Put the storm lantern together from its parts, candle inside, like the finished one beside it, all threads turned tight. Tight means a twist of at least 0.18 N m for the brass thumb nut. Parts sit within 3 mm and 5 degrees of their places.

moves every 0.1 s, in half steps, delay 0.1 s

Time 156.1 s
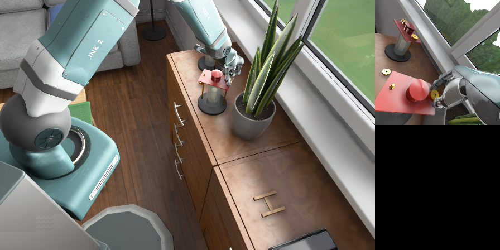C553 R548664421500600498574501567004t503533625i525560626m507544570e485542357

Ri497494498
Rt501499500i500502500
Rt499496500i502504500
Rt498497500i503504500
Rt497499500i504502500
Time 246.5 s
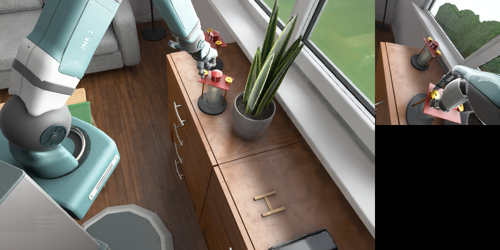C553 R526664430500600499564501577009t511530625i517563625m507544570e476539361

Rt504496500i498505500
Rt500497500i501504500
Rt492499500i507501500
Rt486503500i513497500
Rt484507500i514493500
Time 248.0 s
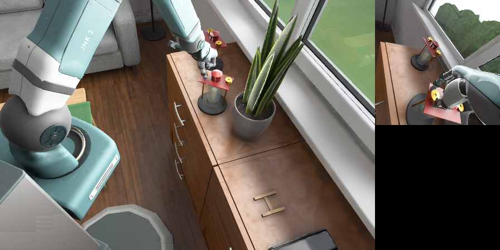C553 R526664430500600499564501577003t503533624i525559625m507544570e476539361

Rt514507498i494495497
Rt514508498i495494498
hold
Rt509507499i498495499
Rt509500500i499500500
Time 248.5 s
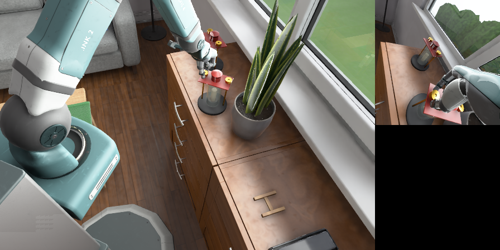C553 R525664430500600499564501577009t508530624i517564625m507544570e476539361

Rt508495500i499505500
hold
Rt502497500
hold
hold
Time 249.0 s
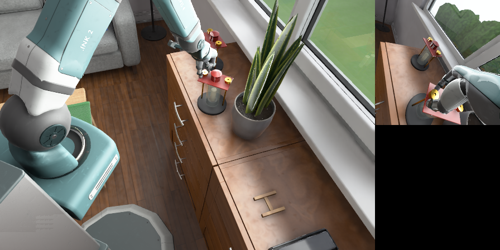C553 R526664430500600499564501577016t517525625i515569625m507544570e476539361

hold
Rm500500502
Rt499500500m500499503
Rm500499503
Rt499498500i500502500m500500502
hold
R506502491
hold
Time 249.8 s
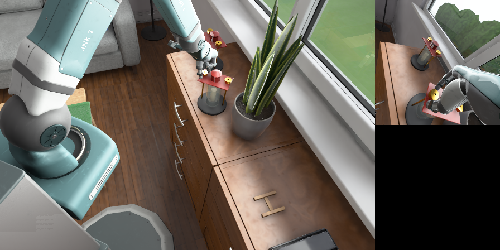C553 R526664430500600499564501577020t515523625i515571625m507543574e476539361

hold
R506502491
hold
R506504491
hold
R506500491 B500500500
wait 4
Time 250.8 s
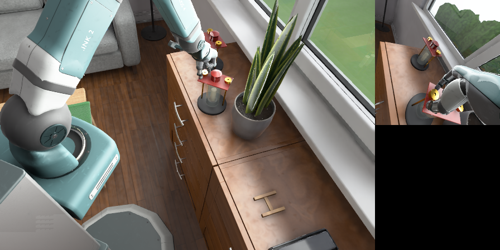C553 R526664430500600499564501577020t515522625i515571625m507543574e476539361

hold
Rt500504500i500497500
R506502491t500507500i500495500
Ri500495500
Rt500506500i500495500
Rt500500499i501494500
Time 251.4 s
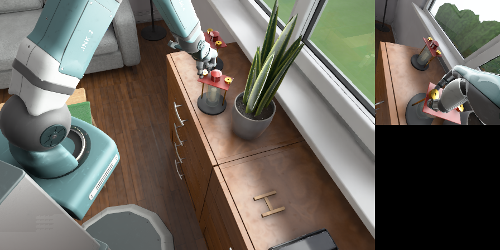C553 R526664430500600499564501577013t515527625i515568626m507543574e476539361

Ri501494500
Rt500505499i500496499
Rt501510498i501493497m500500499
R506504491t501514497i502489496m500500497
R506504491t501513497i502489497
Rt500510498i501492498m500500497
Rt500511497i501491497m500500497
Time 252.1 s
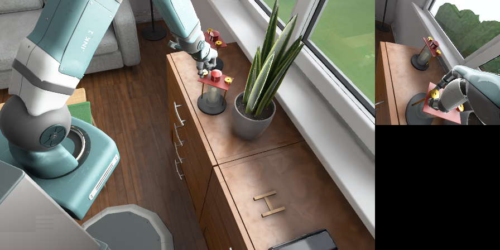C553 R526664430500600499564501577010t516529624i516564625m507543571e476539361

Rt500512497i501489497m500500497
Rt501513497m500500497
Rm500500497
Rm500500497
Rm500500497
hold
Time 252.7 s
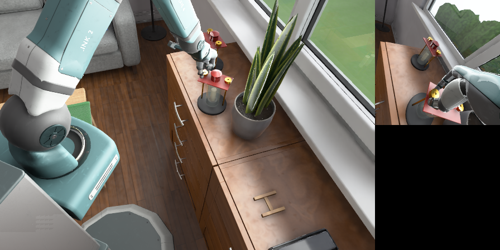C553 R526664430500600499564501577009t515530625i515565625m507544566e476539361

Ri502488497m500501498
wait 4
R506502491t500508498i501492498
Rt500502500i500498500
Rt500498500i500501500
Rt500496500i500504500
Rt500493500i500506500m500500501
Ri500506500m500499505
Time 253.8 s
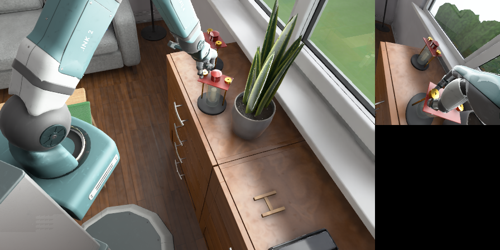C553 R526664429500600499564501577014t515527625i515567625m507545563e476539361

Rt500497500i500507500m499500506
Rm499500506
Ri500504500m500500506
hold
hold
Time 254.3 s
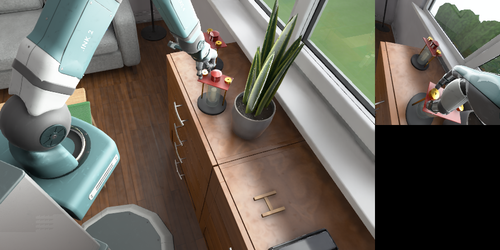C553 R526664429500600499564501577021t515523625i515574625m506544572e476539361

Rm500500502
Rt500505499i500497500m500500501
R506494491t501509498i501493499m500500498
R506476491t501511497i501490498m500500497
R510458490t500496500i500499500m499500500
R521456488502502500500t499493501i499503501
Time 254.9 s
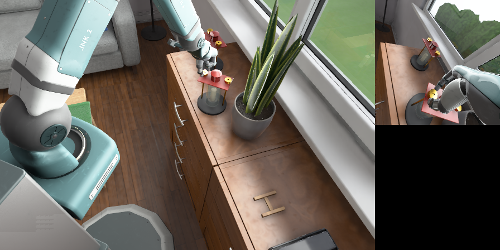C553 R526661429500600499564501577009t516531623i516566624m507544572e475537360

R521474488m500500502
Rm500500502
Rm500500501
hold
R513496489500500500500
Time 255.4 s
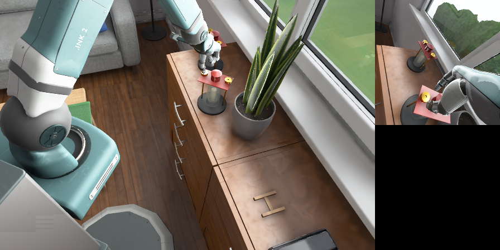C553 R528656429500600499565501576020t515523624i515571625m506543574e474535358

R532488487500504500500
R552484479500508500500
R569490466500510502500
R577498458500512502500
R575506457502514500500
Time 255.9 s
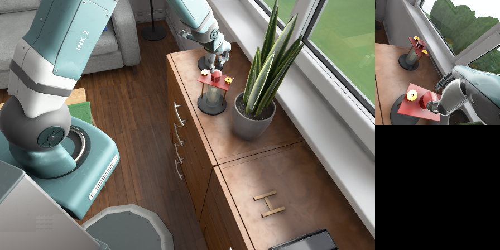C553 R537654426499600498569502572020t515522624i515571625m506543574e476535356

R564518463502510500500
R545534471502506500500
R527544479
R516544485
R509534486
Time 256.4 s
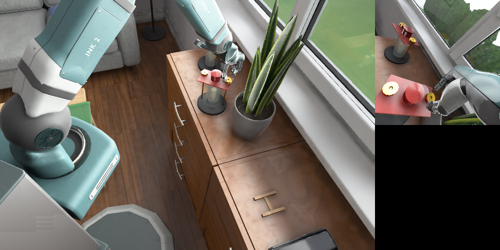C553 R548661421499600499575502567020t515522624i515571625m506543574e483540356

hold
R507504487
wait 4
R507500485
hold
hold
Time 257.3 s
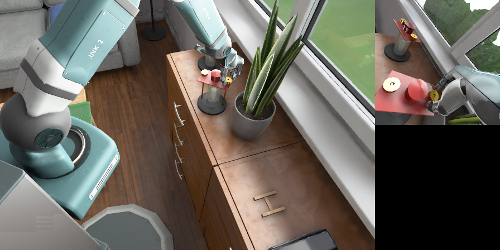C553 R548664421500600499575501567020t515522624i515571625m506543574e485542357

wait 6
R505500489
R503500488
hold
hold
R507502489
hold
hold
hold
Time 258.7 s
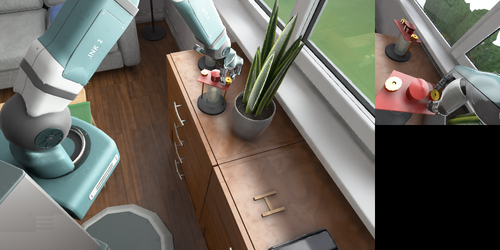C553 R547664421500600499574501567020t515522624i515571625m506543574e485542357

Rt500505500i500496500
hold
Rt500505500i500496500
Rt500504500i500495500
Rt500504500
Rt500499500i500495500
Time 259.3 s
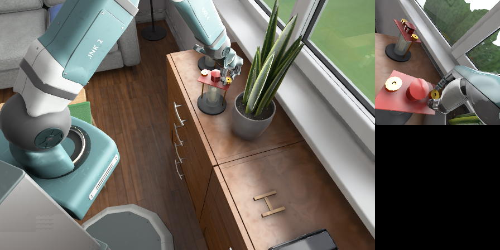C553 R547664421500600499574501567012t515528624i515566625m506543574e485542357

Rt500501500i500499500
Rt501505499i501495499m500500499
Rt501510498i501492498m500500497
Rt501511497i501490497
Rm500500497
Rt501511497i501489497m500500497
Rm500500497
Rm500500497
hold
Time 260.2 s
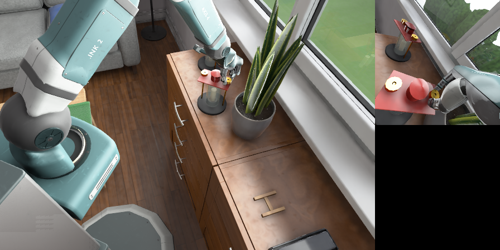C553 R547664421500600499574501567009t515529624i515563625m506544569e485542357

Rm500500497
hold
Rm500500497
hold
Rm500501498
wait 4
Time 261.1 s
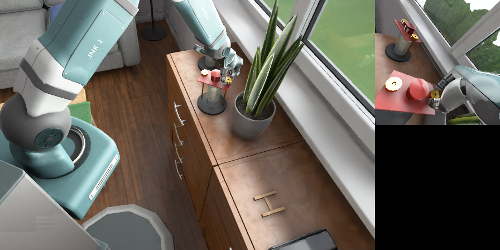C553 R547664421500600499574501567010t515529624i515563625m506545564e485542357

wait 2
Rt501505499i501495499m500500501
Rt500496500i500504500m500500502
Rt498495500i501505500m500500503
Rt493497500i506503500m500500503
Rt488502500i512498500m500500503
Rt486507500i514494500
Rt490508500i510492500m500500502
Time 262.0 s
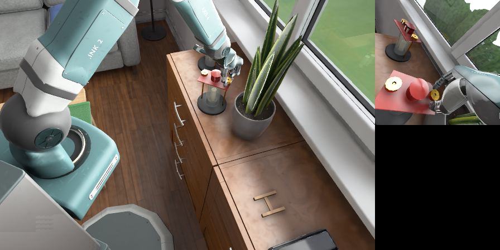C553 R547664421500600499574501567014t506526624i524566626m506545568e485542357

Rt498509500i502491499
Rt506511499i496489497
Rt510512499i493488497m500500501
Rt510507500i494492498
Rt510506499
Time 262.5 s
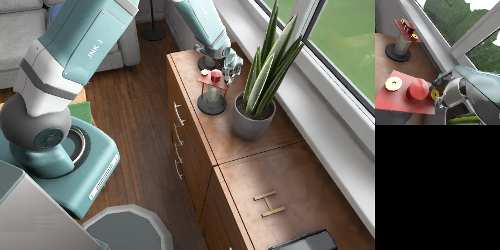C553 R547664421500600499574501567000t502536624i528557625m506545569e485542357

Rt510506499i495493497
Rt511507498i495493496
Rt512507498i494492496
Rt512508497i494492496
Rt512509497i494491497m500500501
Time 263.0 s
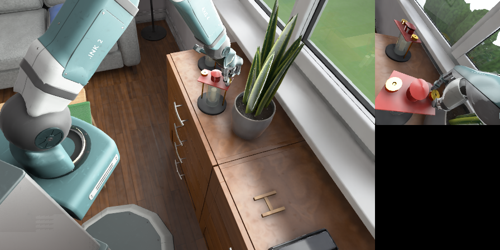C553 R547664421500600499574501567006t505532624i523561625m506545570e485542357

Rt512510497
Ri497490497
Rt505499500i497502500
Rt504496500i499505500
Rt502495500i500505500
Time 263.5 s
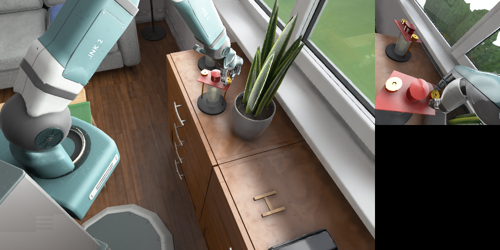C553 R547664421500600499574501567011t513528624i515564626m506545571e485542357

Rt497497500i504503500
Rt490501500i509499500
Rt486506500i513495500
Rt487508500i512493500
Rt495509499i506492499
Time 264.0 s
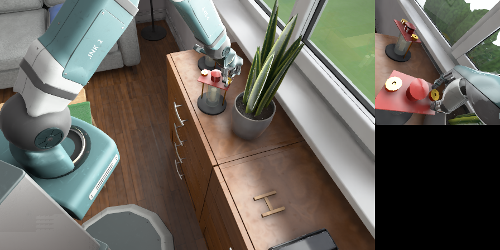C553 R547664421500600499574501567012t503528625i527565626m506545571e485542357

Rt503510499i498490498
Rt509512499i493488497
Rt511507500
hold
Rt510506499i495493497
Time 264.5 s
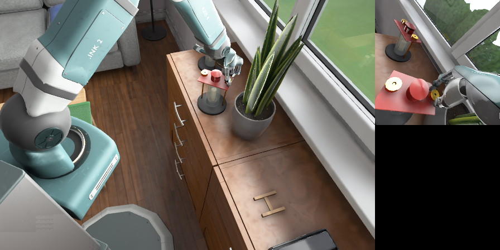C553 R547664421500600499574501567001t502535624i527558626m506545571e485542357

Rt511506498
Rt512506498i494493496
Rt513507498i494492497
Rt513508498i494492497
Rt513509497i495491496
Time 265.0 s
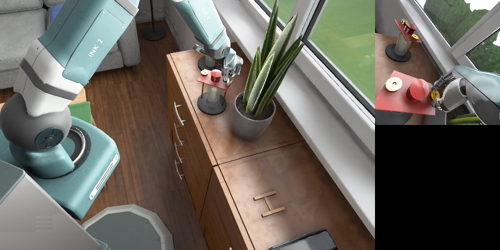C553 R547664421500600499574501567006t505532624i522561626m506545571e485542357

Ri496490496
Rt507499500i496501500
Rt506497500i498504500
Rt504495500i499505500
Rt500497500i502504500
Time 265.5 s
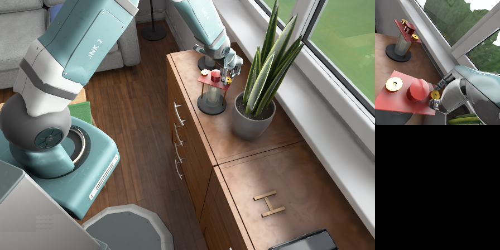C553 R547664421500600499574501567013t513527624i515565626m506545571e485542357

Rt493499500i508501500
Rt487504500i512497500
Rt486507500i513493500
Rt491508500i508492500
Rt500510500i501491499
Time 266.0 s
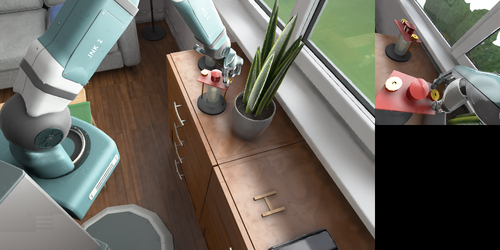C553 R547664421500600499574501567010t500529624i529563626m506545571e485542357

Rt507512499i495489497
Rt510512499i493488497
Rt510506499i495492497
Ri495492497
Rt511506499i495492497
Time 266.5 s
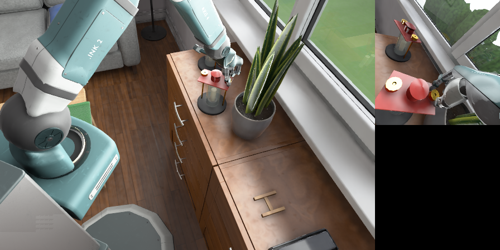C553 R547664421500600499574501567001t501535624i527558626m506545571e485542357

Rt512506499i494493497
Rt513507498i494493496
Rt514508498i494492496
Rt514508497i494491496
Rt514509498
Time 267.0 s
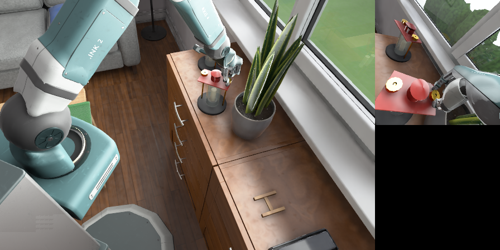C553 R547664421500600499574501567006t504532624i521561625m506545571e485542357

Rt513511497i497490497
Rt508498500i497503500
Rt507495500i498506500
Rt505495500i500505500
Rt497498500i505502500
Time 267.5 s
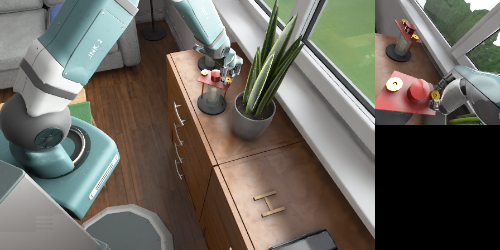C553 R547664421500600499574501567014t513526624i515566625m506545571e485542357

Rt490502500i511498500
Rt486506500i514494500
Rt489508500i511492500
Rt496509500i503492499
Rt504511500i496490498
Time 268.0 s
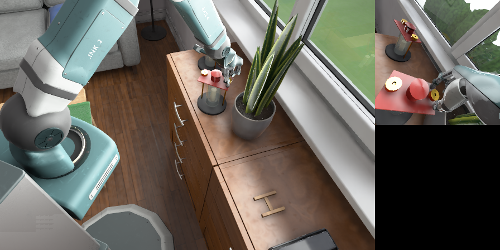C553 R547664421500600499574501567007t499530624i531561626m506545571e485542357

Rt509512499i493488497
Rt511507500i495491498
Ri495491497
Rt511507499i495492497
Rt511507498i494492496
R507502487t513507498i494492496
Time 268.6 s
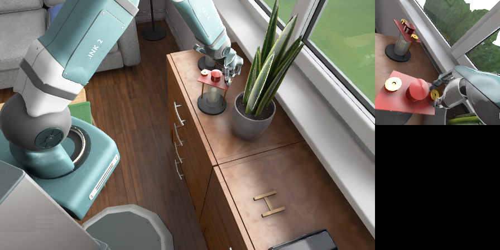C553 R547664421500600499574501567003t502534625i527559626m506545571e485542357

Rt513508497i494491496
Rt514508497i494491496
Rt512510497
Rt512511497i497490496
Rt507498501i496502500
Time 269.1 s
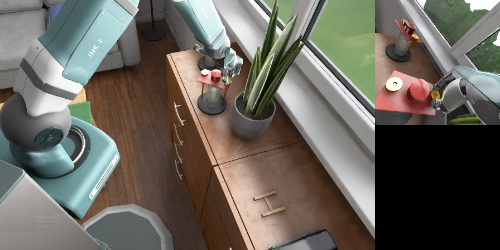C553 R547664421500600499574501567008t507530624i519562625m506545571e485542357

Rt507496500i497505500
Rt505495500i498505500
Rt500497500i503503500
Rt492500500i509500500
Rt487505500i513495500
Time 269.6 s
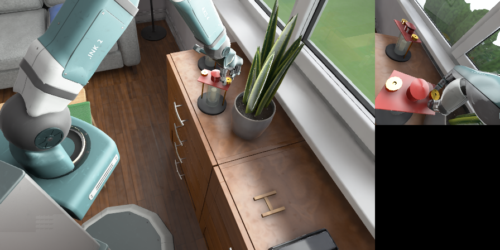C553 R547664421500600499574501567016t513525624i516567625m506545571e485542357

Rt487508500i513493500
Rt493508500i507492500
Rt501510500i499491499
Rt508512499i494488497
Rt509511499i493488497
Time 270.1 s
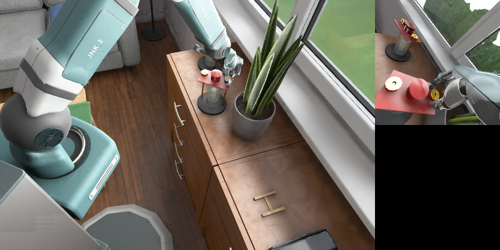C553 R547664421500600499574501567003t500534624i530559626m506545571e485542357

Rt510506499i494491497
Rt511506499
Ri494492496
Rt512507498i494492496
Rt514507498i494492496
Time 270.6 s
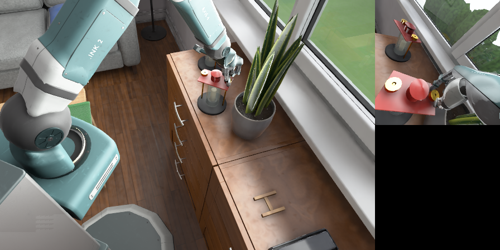C553 R547664421500600499574501567003t501534624i526559626m506545571e485542357

Rt514508498i494491497
Rt515508498
Ri496492497
hold
Rt509496501i497506500
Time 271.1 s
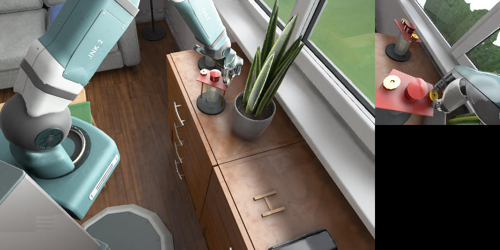C553 R547664421500600499574501567006t505531624i518560625m506545571e485542357

Rt506492501i499509501
Rt504493501i501508501
Rt496497500i507503500
Rt489503500i512498500
Rt486507500i513494500
